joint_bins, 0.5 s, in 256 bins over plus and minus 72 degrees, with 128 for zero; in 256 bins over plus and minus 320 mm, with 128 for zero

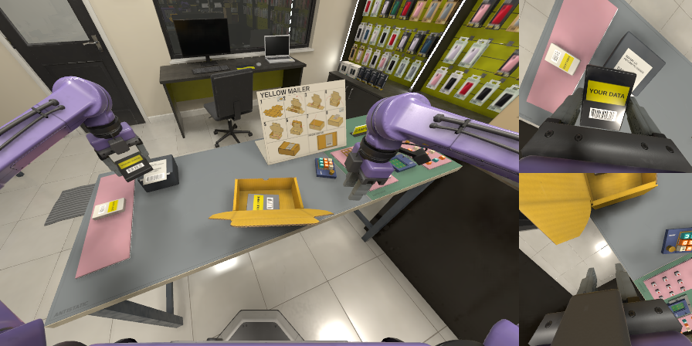R joints 141 61 57 116 -26 -113 -2, 425 -253 163, -1 0 -100, 100 -4 -1, 36. L joints 116 64 80 89 -38 -127 -66, 527 395 162, 5 4 -100, 71 -71 0, 76. Torso joints 673. Base. Head 0 46. Camera 131 0 530, 70 0 -72, 0 -100 0

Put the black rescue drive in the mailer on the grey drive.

128 128 128 128 128 128 128 98 136 102 120 139 137 141 193 198 128 128 128 128 128 128
